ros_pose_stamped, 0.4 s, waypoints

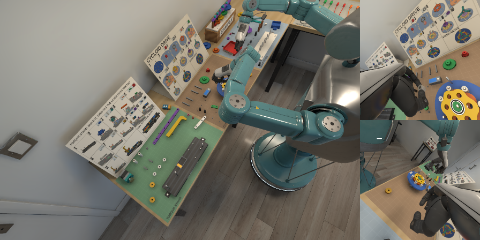R 565 -179 126, 0 0 -100, -6 100 0, 10, tips 18 29 106, 17 65 108, 6 43 74. L 537 100 130, 0 0 -100, -89 -46 0, 2, tips 17 -34 106, 19 -57 108, 7 -44 64. Base. Camera 283 691 916, 36 -33 -87, -82 -55 -13
right_pose: {position: {x: 0.5648, y: -0.1792, z: 0.1255}, orientation: {x: -0.030, y: 1.000, z: 0.002, w: 0.002}}
right_gripper: {position: 0.0100}
right_thumb: {thumb_x: 0.0177, thumb_y: 0.0289, thumb_z: 0.1059}
right_index: {index_x: 0.0175, index_y: 0.0646, index_z: 0.1080}
right_middle: {middle_x: 0.0061, middle_y: 0.0431, middle_z: 0.0737}
left_pose: {position: {x: 0.5369, y: 0.0998, z: 0.1300}, orientation: {x: -0.854, y: 0.521, z: 0.002, w: 0.001}}
left_gripper: {position: 0.0020}
left_thumb: {thumb_x: 0.0175, thumb_y: -0.0337, thumb_z: 0.1060}
left_index: {index_x: 0.0187, index_y: -0.0573, index_z: 0.1080}
left_middle: {middle_x: 0.0068, middle_y: -0.0441, middle_z: 0.0642}
base: {forward: 0.0000, left: 0.0000, turn_left: 0.000}

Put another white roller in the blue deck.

right_pose: {position: {x: 0.5648, y: -0.1783, z: 0.1256}, orientation: {x: -0.030, y: 1.000, z: 0.001, w: 0.002}}
right_thumb: {thumb_x: 0.0176, thumb_y: 0.0290, thumb_z: 0.1059}
right_index: {index_x: 0.0179, index_y: 0.0645, index_z: 0.1079}
right_middle: {middle_x: 0.0058, middle_y: 0.0434, middle_z: 0.0737}
left_pose: {position: {x: 0.5369, y: 0.1008, z: 0.1299}, orientation: {x: -0.854, y: 0.521, z: 0.002, w: 0.001}}
left_gripper: {position: 0.0000}
left_thumb: {thumb_x: 0.0176, thumb_y: -0.0353, thumb_z: 0.1050}
left_index: {index_x: 0.0194, index_y: -0.0533, index_z: 0.1059}
left_middle: {middle_x: 0.0068, middle_y: -0.0441, middle_z: 0.0641}
base: {forward: 0.0006, left: -0.0485, turn_left: 0.001}
